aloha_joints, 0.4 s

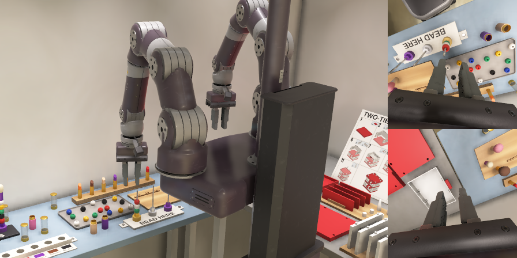R joints 25 10 40 94 0 36 0, 384 -338 241, 0 0 -100, 41 91 0, 26. L joints -21 32 32 99 1 18 -18, 393 61 139, 0 0 -100, 61 79 0, 26. Torso joints 811. Base. Camera -883 1168 902, 64 -69 -33, -72 -69 5
[-0.361, 0.554, 0.552, 1.723, 0.011, 0.314, -0.308, 0.28, 0.428, 0.179, 0.699, 1.645, 0.001, 0.623, -0.005, 0.27, 0.811, 0.000, 0.000, 0.000]

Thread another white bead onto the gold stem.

[-0.238, 0.782, 0.415, 1.418, 0.011, 0.531, -0.151, 0.28, 0.428, 0.177, 0.700, 1.647, 0.001, 0.622, -0.005, 0.27, 0.811, 0.000, 0.000, 0.000]
